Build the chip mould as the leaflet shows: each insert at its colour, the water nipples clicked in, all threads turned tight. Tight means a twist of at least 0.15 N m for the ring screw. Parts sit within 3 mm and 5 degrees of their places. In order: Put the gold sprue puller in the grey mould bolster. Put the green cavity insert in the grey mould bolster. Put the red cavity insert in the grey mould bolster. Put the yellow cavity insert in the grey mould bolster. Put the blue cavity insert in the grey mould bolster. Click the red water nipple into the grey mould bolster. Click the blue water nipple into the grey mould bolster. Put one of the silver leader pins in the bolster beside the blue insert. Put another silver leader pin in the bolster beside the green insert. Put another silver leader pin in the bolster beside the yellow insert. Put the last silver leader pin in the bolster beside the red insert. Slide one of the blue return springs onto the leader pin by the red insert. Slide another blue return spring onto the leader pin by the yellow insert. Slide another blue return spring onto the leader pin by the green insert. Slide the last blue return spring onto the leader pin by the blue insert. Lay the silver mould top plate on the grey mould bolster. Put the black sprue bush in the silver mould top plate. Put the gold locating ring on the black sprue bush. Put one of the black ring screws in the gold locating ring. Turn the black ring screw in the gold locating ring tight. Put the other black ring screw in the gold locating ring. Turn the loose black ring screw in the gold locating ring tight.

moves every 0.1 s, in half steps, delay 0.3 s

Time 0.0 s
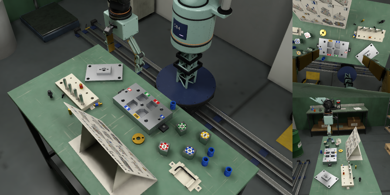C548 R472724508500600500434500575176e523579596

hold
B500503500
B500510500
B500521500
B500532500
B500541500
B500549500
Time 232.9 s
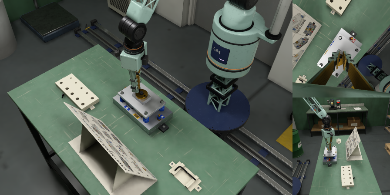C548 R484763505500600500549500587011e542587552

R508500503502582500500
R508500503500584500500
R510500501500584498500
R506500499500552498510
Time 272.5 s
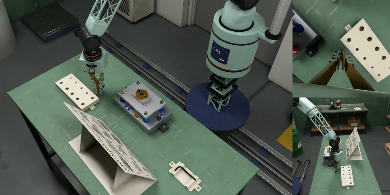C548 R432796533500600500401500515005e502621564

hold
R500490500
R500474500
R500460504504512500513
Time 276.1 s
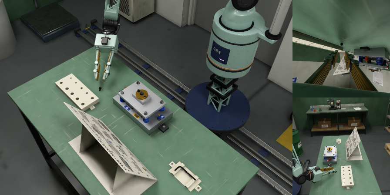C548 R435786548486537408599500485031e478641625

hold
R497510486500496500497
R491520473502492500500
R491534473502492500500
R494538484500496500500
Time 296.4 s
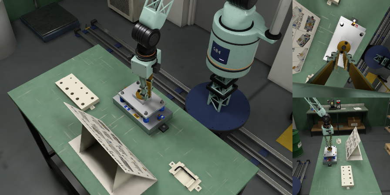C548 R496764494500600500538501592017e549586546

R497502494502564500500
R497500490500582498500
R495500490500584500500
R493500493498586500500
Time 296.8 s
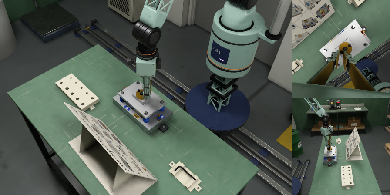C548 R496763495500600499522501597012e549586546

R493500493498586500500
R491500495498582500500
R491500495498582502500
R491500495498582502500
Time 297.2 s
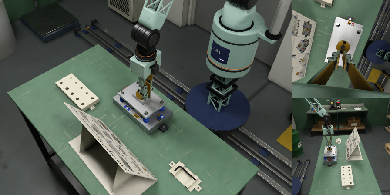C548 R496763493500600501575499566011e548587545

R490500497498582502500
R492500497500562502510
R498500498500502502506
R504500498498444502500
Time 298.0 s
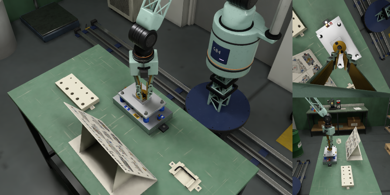C548 R494764492500600500598500518018e548588545

R507500507500416500500
R505500508500416500500
R503500508500416500500
R503498508500418500500
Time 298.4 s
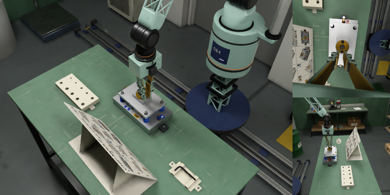C548 R496764493500600500569500572018e549587545

R503500508500430500482
R500500502500486500500
R498500496500546500500
R497500490500578500500
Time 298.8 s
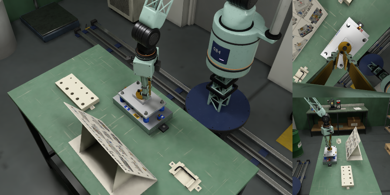C548 R496763495500600499516501599018e549586546

R495500490500586500500
R495500490500586500500
R493500493498584500500
R491500493498582500500
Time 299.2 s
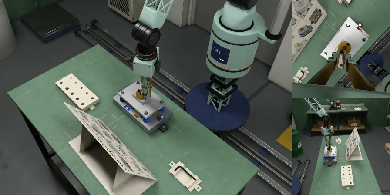C548 R496763494500600500545500589011e549587545

R491500495498582502500
R489500495498584502500
R490500497498582502500
R490500497498578500510
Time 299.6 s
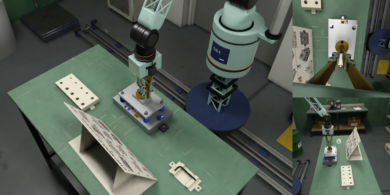C548 R495764493501600500589499546011e548588545

R496500498500528502506
R502500500500464502500
R510500501498424502500
R508500501498414502500
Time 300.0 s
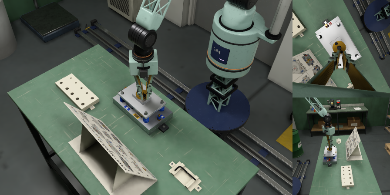C548 R493763492501600500600499491016e547588545

R508500503500416500500
R509500505500418500500
R507500507500416500500
R507500507500416500500
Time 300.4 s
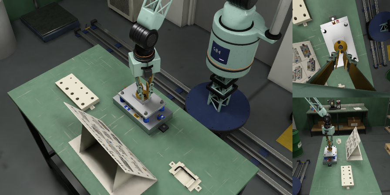C548 R495763493500600499590501543018e548587545

R505500506500418500500
R503500508500418500500
R501500510500418500482
R500500504502460500500
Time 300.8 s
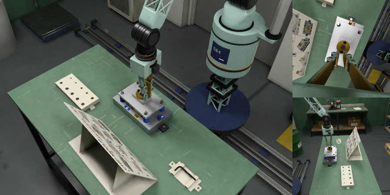C548 R496764494500600499549501587018e549586546

R500500498502526500500
R499500492500570500500
R497500490500584500500
R495500490498584500500
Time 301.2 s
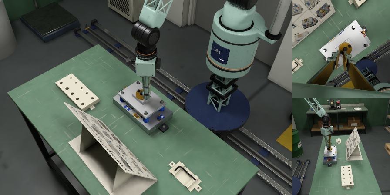C548 R496764495500600500512500599012e549586546

R495498492498584500500
R493498493498584500500
R493498495498584500500
R491498495498582502500
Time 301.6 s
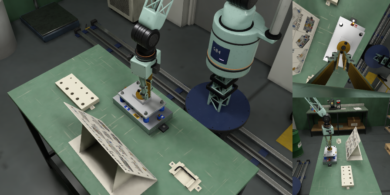C548 R496764494500600500566500575011e549587545

R492500497498582502500
R490500497500584500500
R494498499498552502510
R500498498498488502506
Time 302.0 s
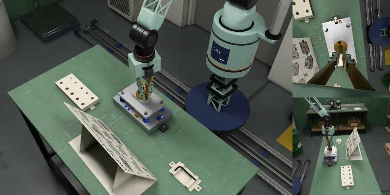C548 R494764493500600500597500523011e548588545

R506498497500436502500
R508502501500416500500
R508502503500414500500
R507500505500416500500
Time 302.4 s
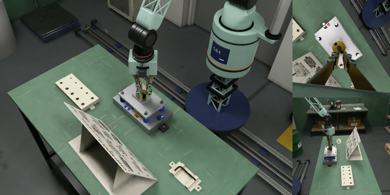C548 R494763492500600499600500506018e548588545

R507500505500416500500
R507500507500416500500
R505498508500418500500
R505498508500418500500
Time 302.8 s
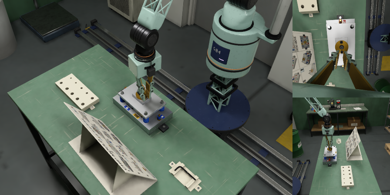C548 R495764493500600500577500563018e549587545

R503500508500418500500
R501500508500428500500
R500500504500458500500
R502500502502486500500
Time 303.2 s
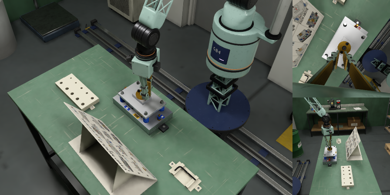C548 R496763495500600499527501596018e549586546

hold
hold
R498500498500534500482
R497500494500568500500
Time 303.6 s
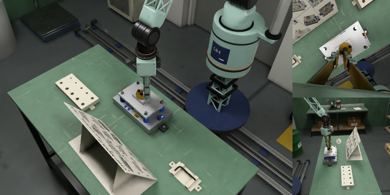C548 R496763495500600500500500600018e549586546

R497500492500582500500
R497500492500584500500
R495500492500584500500
R495500492500582500500
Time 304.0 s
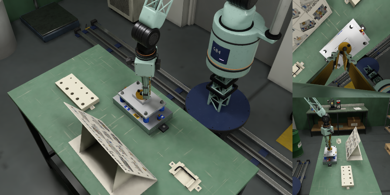C548 R496764495500600500531500595012e549587545

R493500495498582502500
R493500495498584502500
R491500495498584502500
R492500497500582500500
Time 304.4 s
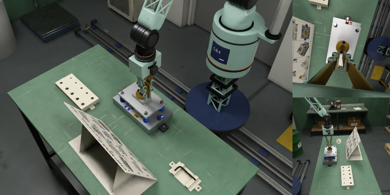C548 R495764493501600501580499560012e548588545

R490500497498580502510
R496500498498534502506
R502500498498468502500
R506500499500426500500
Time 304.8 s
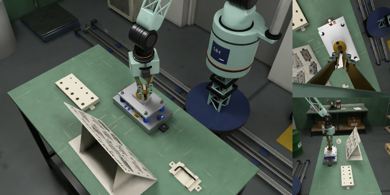C548 R494764493501600501600499503012e547588545

R508500503500416500500
R508500503500416500500
R509500505500416500500
R509500505500416500500
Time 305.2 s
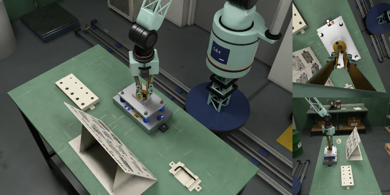C548 R494764493500600500597500525018e548588545

R507500507500416500500
R505500508500416500500
R503498508500418500500
R501498508500418500500
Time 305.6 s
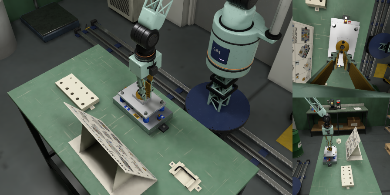C548 R496764494500600500564500577018e549587545

R500500504500454500482
R500502498502518500500
R499500494502566500500
R497500492500584500500
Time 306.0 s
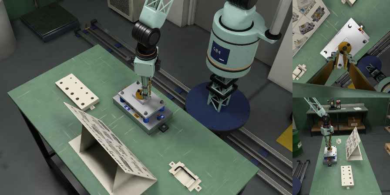C548 R496763495500600499510501599018e549586546

R495500492500586500500
R493500493498584500500
R493500495498582500500
R491500495498582502500
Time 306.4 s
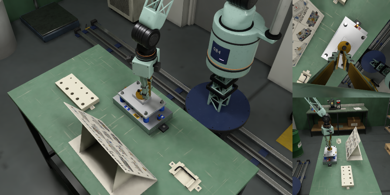C548 R496764494500600501553500585011e549587545

R491500495500582502500
R490500497500584502500
R490500499498584502500
R492500499498558502510
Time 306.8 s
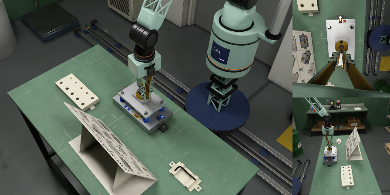C548 R495764493501600500592499538011e548588544

R500500500500494502506
R506500499500438502500
R508500501500416502500
R508500503500416502500
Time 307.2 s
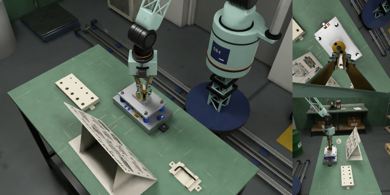C548 R493764493501600500600499491012e547588545

R508500503500416500500
R509500505500416500500
R507500507500416500500
R507500507500416500500
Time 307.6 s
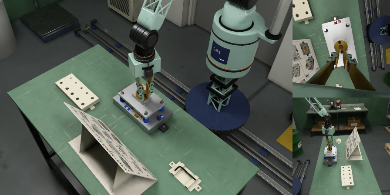C548 R495764493499600500588500548017e549587545

R503498508500418500500
R501500508502418498500
R503500508502432498482
R500500500500492500500
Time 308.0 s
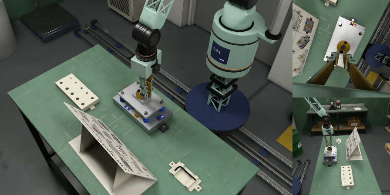C548 R496764494499600500543501590017e549586546

R499498494500552500500
R497500492500580500500
R495500492500586500500
R495500492498586500500
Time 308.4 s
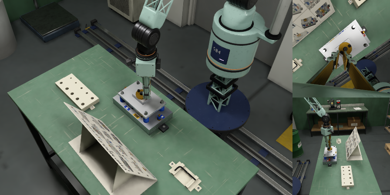C548 R496764495500600500519500598012e549586546

R493500493498584500500
R493500495498582502500
R491500495498582502500
R492500497498582502500
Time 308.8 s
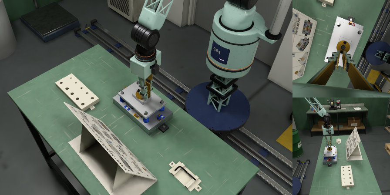C548 R495764494501600501573499569011e548587545

R490500497498582502500
R490500499500576502510
R496500498500522502506
R504500500498458502500
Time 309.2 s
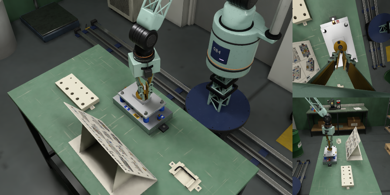C548 R494764493501600500599499515011e547588545

R508500501498422502500
R508500503500414502500
R508500503500414500500
R509500505500416500500
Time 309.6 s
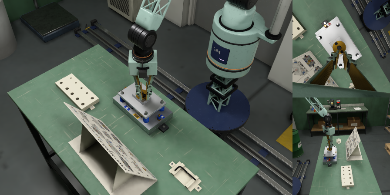C548 R494764493500600500599500513018e548588545

R507500505500416500500
R507500505500418500500
R505498508500418500500
R503498508502418500500
